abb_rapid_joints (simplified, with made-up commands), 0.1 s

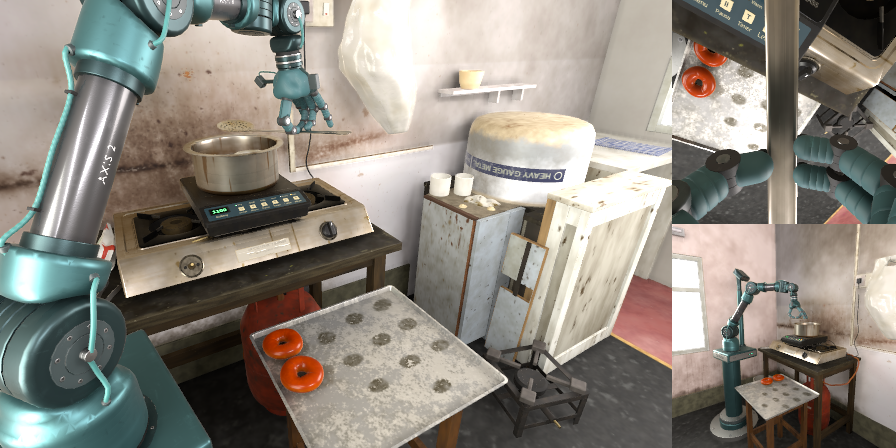R joints -29 28 70 17 75 -7, 595 264 1116, 14 -1 -99, 94 33 13, 12, tips 0 -17 128, 35 83 142, 12 14 131, -12 14 131, -35 83 143. Camera 50 -498 1305, 59 69 -42, 76 -65 -1
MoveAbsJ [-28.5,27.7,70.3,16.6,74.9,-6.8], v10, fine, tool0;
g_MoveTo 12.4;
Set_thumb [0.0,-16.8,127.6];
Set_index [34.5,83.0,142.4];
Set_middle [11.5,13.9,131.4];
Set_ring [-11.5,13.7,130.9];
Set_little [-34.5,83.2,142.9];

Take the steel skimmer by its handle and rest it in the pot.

MoveAbsJ [-33.7,29.7,68.2,25.2,72.6,-9.6], v400, fine, tool0;
g_MoveTo 0.0;
Set_thumb [0.0,-14.1,126.5];
Set_index [34.5,82.6,142.6];
Set_middle [11.5,12.6,129.3];
Set_ring [-11.5,12.0,130.6];
Set_little [-34.5,83.6,142.3];
